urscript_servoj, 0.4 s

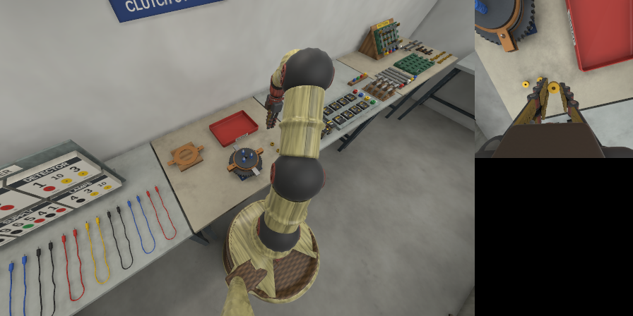R joints 40 21 26 82 1 52 -117, 508 -396 156, -1 2 -100, 97 -23 -1, 25. Torso joints 253. Camera 35 148 880, 44 -29 -85, -55 -83 0
servoj([0.6974, 0.3675, 0.4544, 1.4288, 0.0092, 0.9040, -2.0379])
rq_move(207)
set_torso([0.253])

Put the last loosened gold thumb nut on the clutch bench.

servoj([0.7021, 0.4607, 0.5051, 1.4010, 0.0062, 0.7787, -1.7469])
rq_move(226)
